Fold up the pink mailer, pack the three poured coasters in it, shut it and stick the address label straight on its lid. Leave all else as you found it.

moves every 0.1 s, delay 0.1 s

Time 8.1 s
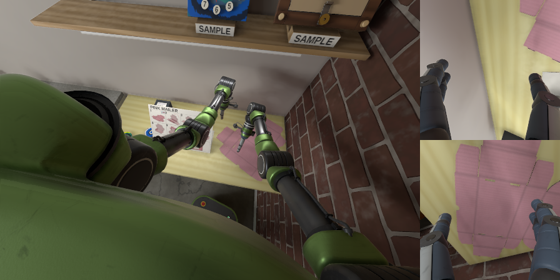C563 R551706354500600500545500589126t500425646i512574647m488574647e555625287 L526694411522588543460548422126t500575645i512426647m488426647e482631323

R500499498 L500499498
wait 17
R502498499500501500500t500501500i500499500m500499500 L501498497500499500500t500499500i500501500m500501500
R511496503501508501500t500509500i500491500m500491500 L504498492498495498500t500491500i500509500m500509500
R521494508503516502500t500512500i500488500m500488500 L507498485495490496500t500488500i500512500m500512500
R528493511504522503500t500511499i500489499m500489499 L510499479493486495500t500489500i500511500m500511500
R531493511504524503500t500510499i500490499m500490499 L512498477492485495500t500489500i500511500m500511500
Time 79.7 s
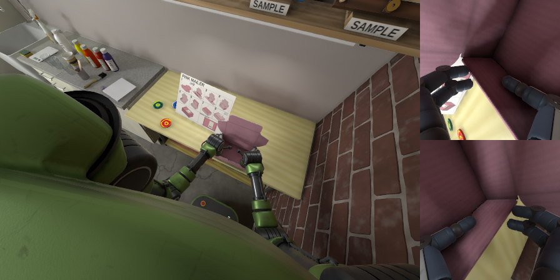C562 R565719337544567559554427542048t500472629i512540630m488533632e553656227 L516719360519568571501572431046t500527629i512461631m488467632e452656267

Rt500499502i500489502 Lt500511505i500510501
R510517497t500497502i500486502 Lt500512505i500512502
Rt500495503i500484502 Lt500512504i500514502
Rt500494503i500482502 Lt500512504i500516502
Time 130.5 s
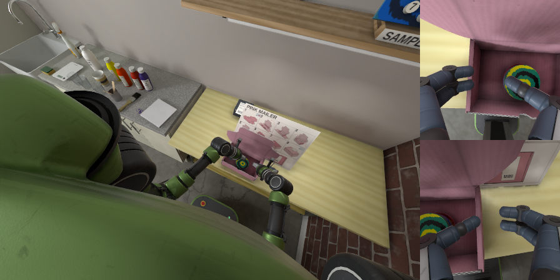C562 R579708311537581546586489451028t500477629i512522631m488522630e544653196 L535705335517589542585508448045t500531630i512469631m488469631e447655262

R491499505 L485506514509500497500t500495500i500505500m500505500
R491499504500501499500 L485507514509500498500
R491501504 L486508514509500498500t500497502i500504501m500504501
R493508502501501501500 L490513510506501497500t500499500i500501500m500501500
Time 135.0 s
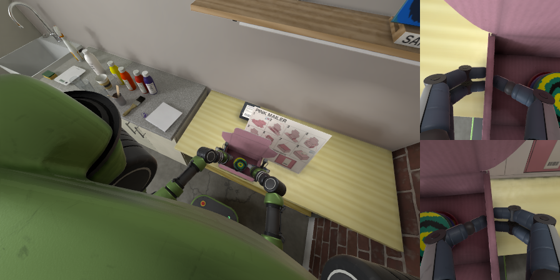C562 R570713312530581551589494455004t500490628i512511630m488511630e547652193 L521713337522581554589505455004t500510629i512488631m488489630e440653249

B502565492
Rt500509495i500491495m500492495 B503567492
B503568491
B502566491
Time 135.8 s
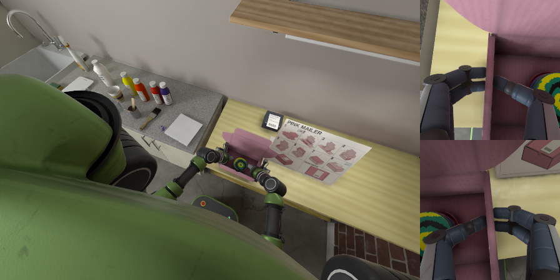C562 R572713312531581551589494455004t500490628i512511630m488511630e549652193 L523713337523581554589505455004t500510629i512488630m488489630e442653248

B501534495
B501524497
B501514498
hold
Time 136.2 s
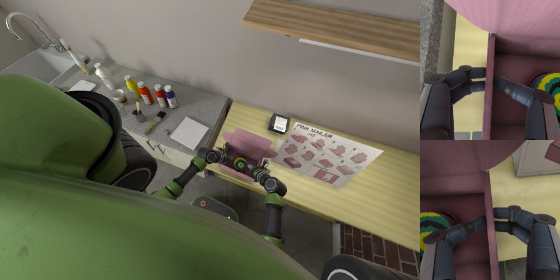C563 R572713311531581551589494455004t500490628i512511630m488511630e546652194 L523713336523581554589505455004t500510629i512488630m488489630e440653249

hold
hold
hold
hold
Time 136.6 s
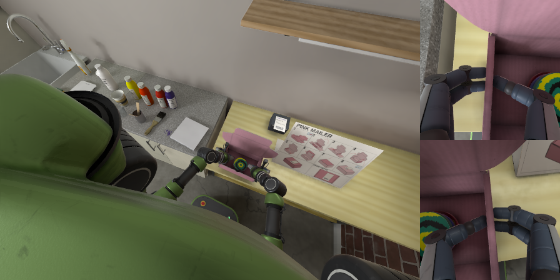C562 R571713312530581551589495455004t500490628i512511630m488511630e544652195 L522713337522581554589505455004t500510629i512488630m488489630e438653250

hold
R503499515 L504499516
R509500529500501500500 L510500530500501500500
R513504538 L514504540
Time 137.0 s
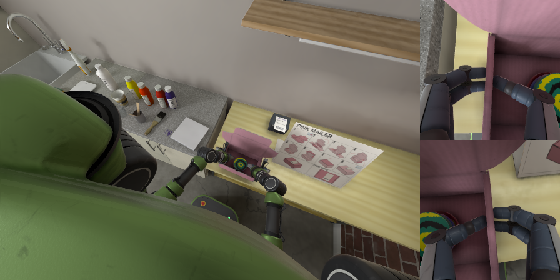C562 R572713314530581551589494455004t500490628i512511630m488511630e546653195 L523713339523581554589505455004t500510629i512488630m488489630e439653251

R513509538 L513509539
R508513526 L509514527
R504515513t500507497i500493497m500494497 L504515514t500492496i500508496m500507497
R500511502t500502499i500497499m500498499 L500511503t500497499i500503499m500502499
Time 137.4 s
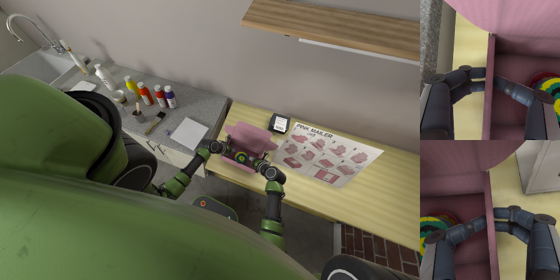C563 R575716325531581550589495455004t500489628i512511630m488511630e548655206 L526716350523581554589505455004t500510629i512488630m488489630e447655259

Rt500499500i500501500m500501500 Lt500501500i500499500m500499500
Rt500498500i500502500m500502500 Lt500502500i500498500m500498500
Rt500497499i500503499m500503499 Lt500503499i500497499m500497499
Rt500496499i500504499m500504499 Lt500504499i500496499m500496499
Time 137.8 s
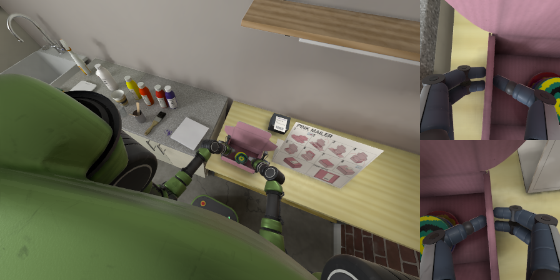C562 R576718325531581551589494455008t500487629i512513630m488512630e549655208 L527719351523581554589505454008t500512630i512487631m488488631e449655261

R500500500t500492500i500507500m500507500 Lt500509500i500493500m500493500
Rt500494501i500505501 Lt500507500i500495500
Rt500496501m500504501
Lt500502500
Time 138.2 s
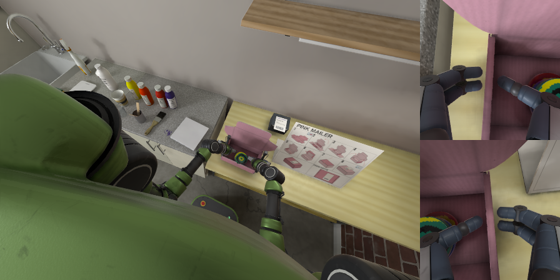C562 R575718325531581550589494455021t500480629i512519630m488519630e549655208 L527719351523581554589505454023t500520629i512480631m488481630e448655261

hold
Ri500501500
hold
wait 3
R499486499 L500486499
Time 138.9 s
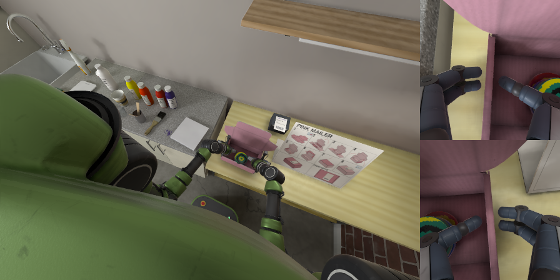C562 R575718325531581550589494455023t500479629i512520630m488520630e549655208 L527719351523581554589505454024t500521629i512480630m488480631e448655261

R499474499 L500474499
R499463499 L500463499
R500462498500501501500 L499462499499500500500
R501467496498503507500 L496467498493498498500
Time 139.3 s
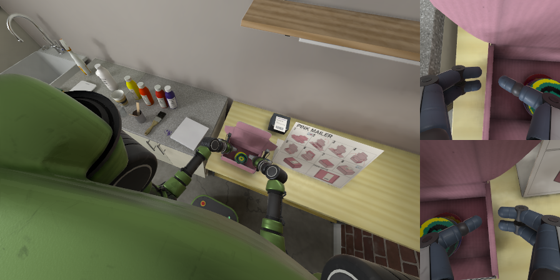C562 R575712325531581551589495455023t500479629i512520630m488520630e549655207 L527712351523581554589505454024t500521629i512480630m488480631e448655260

R503474494495505514500 L492473498486495495500
R505479492493506519500 L490478497481493493500
R506481491493506521500 L489481497479492493500
R506481490493507521500 L489482497478492493500
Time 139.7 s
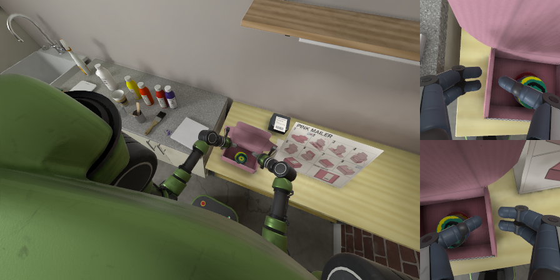C562 R576702324520587545586505450023t500479629i512520630m488520630e549655209 L525702350525587542591494459024t500521629i512480630m488480631e449655260

R505481490493507522500 L488482497478492493500
R505481490492507522500 L488481497478492493500
R505481491492507522500 L489481497478492493500
R505481492492507522500 L490481498478492493500
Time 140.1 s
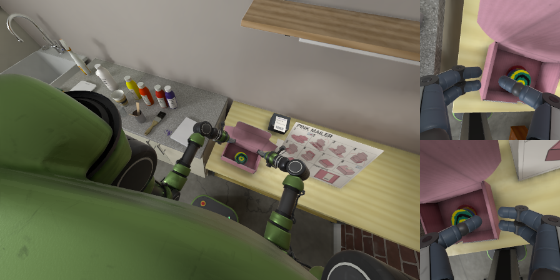C562 R577697321503593538580520443023t500479629i512520630m488520630e550656213 L521697349528593525593479470024t500521629i512480630m488480631e451656263

R506481493492507521500 L491480500478492493500
R506480494492507521500 L491480501478492493500
R507479495492508521500 L492479502478492493500
R507478497492508522500 L492479502479492494500
